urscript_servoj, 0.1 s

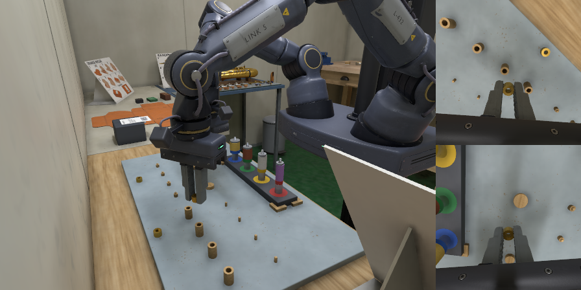R joints 3 62 38 85 -59 66 -45, 510 -27 876, 0 0 -100, 97 23 0, 14. L joints -17 59 -23 64 -1 61 41, 614 158 901, 1 0 -100, 59 -81 0, 14. Torso joints 529. Base. Camera 756 577 1174, -39 -85 -37, -90 43 -3
servoj([0.0480, 1.0738, 0.6662, 1.4821, -1.0339, 1.1542, -0.7861]) # right
rq_move(223) # right
servoj([-0.3016, 1.0231, -0.4015, 1.1104, -0.0117, 1.0652, 0.7115]) # left
rq_move(222) # left
set_torso([0.529])
set_base([0.000, 0.000, 0.0000])

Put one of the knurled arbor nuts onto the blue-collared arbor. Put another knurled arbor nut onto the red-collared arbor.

servoj([0.0975, 1.0173, 0.7465, 1.5671, -1.0481, 1.1954, -1.1180]) # right
rq_move(255) # right
servoj([-0.4169, 0.9189, -0.5107, 1.2792, 0.0606, 1.0416, 1.0797]) # left
rq_move(255) # left
set_base([0.000, 0.000, -0.0003])
